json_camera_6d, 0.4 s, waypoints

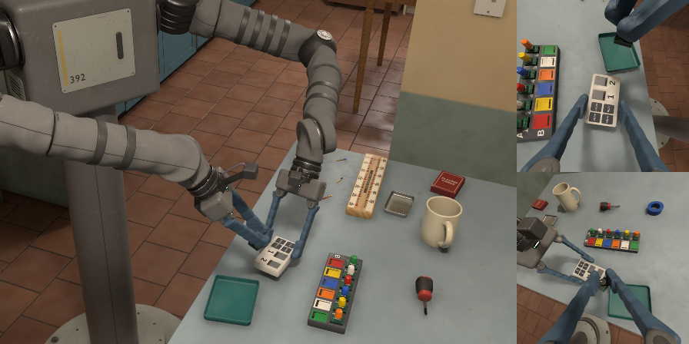R 2 125 1254, 58 61 55, 6 64 -77, 12. L 50 161 1375, -30 95 8, -87 -30 39, 58. Camera 940, 4 -83 -56
{"right": {"position": [0.002, 0.125, 1.254], "rotation": [0.814, -0.480, -0.328, 0.064, 0.635, -0.770], "gripper": 0.012}, "left": {"position": [0.050, 0.161, 1.375], "rotation": [-0.400, -0.046, -0.915, -0.867, -0.304, 0.395], "gripper": 0.058}}

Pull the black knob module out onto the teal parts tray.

{"right": {"position": [-0.047, 0.197, 1.245], "rotation": [0.844, -0.318, -0.433, -0.120, 0.674, -0.729], "gripper": 0.000}, "left": {"position": [0.050, 0.177, 1.387], "rotation": [-0.395, -0.053, -0.917, -0.870, -0.300, 0.392], "gripper": 0.049}}
